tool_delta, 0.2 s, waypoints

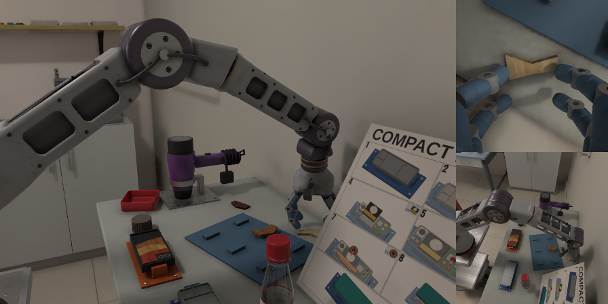R 199 407 819, 5 98 16, -94 -1 34, 47, tips 18 -31 147, 18 32 147, -18 32 147, -18 -32 147. Base. Camera 436, 0 27 96, 100 1 0

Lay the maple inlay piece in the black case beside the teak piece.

R500502508500500500501t500500500i500500500m500500500r500499500 B500500500
